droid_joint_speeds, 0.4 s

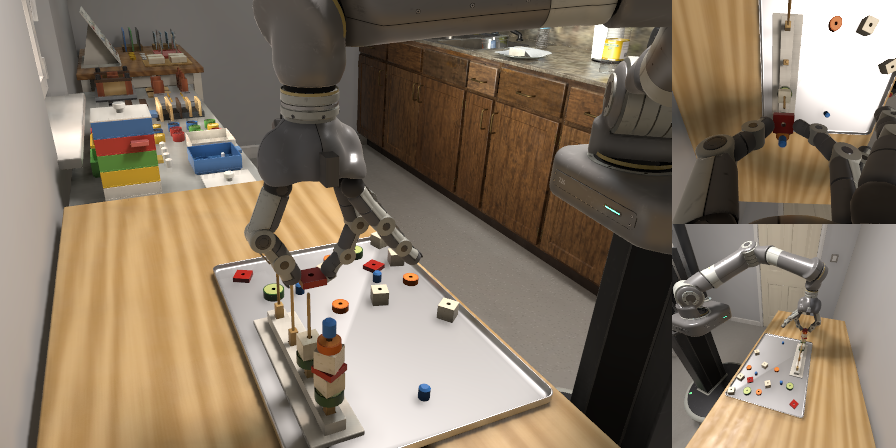R joints -60 62 -79 85 30 100 121, 649 175 204, 1 0 -100, -99 -14 -1, 25, tips 0 -25 176, 30 118 162, 0 23 178, -30 117 164. Torso joints 746. Base. Camera 754 709 519, -22 -87 -44, -97 24 1

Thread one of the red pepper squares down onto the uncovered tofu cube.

[0.03, 0.05, 0.04, 0.07, 0.10, -0.10, -0.04, 0.93, 0.000, 0.000, 0.000, 0.000, 0.000, 0.000, 0.000, 0.000, 0.000, 0.000, 0.000, 0.000, 0.000, 0.000, 0.000, 0.000]
